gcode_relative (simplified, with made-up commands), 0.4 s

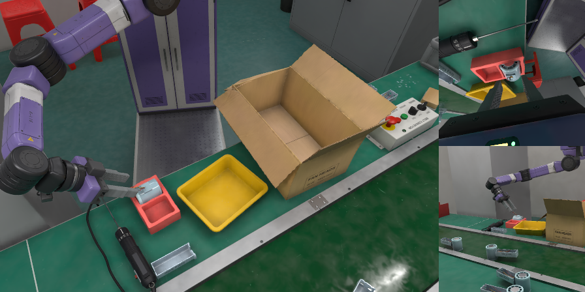R 786 -115 109, -30 60 -74, -90 -44 0, 46. Camera 1284 59 802, -65 9 -75, 13 99 0

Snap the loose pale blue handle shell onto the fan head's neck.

G91 G1 X30.1 Y21.3 Z15.1 A-2.0 B-0.7 C-0.5 S49.0
